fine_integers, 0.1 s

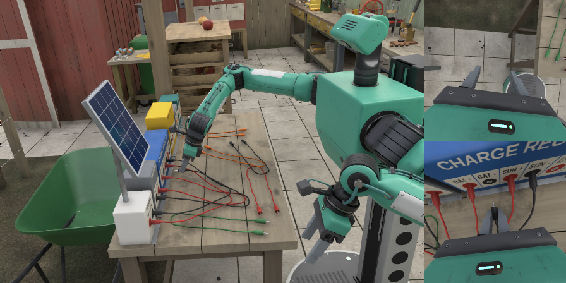R 670 -192 910, 41 -6 -91, -14 -99 0, 13. L 397 449 1034, 41 -10 -91, -25 -97 0, 66. Base. Camera 647 1039 1610, -8 -90 -44, -99 12 -8
67018,-19235,90977,30319,-2054,6637,1329,39696,44870,103415,29916,-3792,6652,6626,0,0,0

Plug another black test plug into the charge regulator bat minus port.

68556,-19461,90610,30323,-1984,6714,0,39681,44885,103353,29916,-3794,6653,6626,7,4,-1
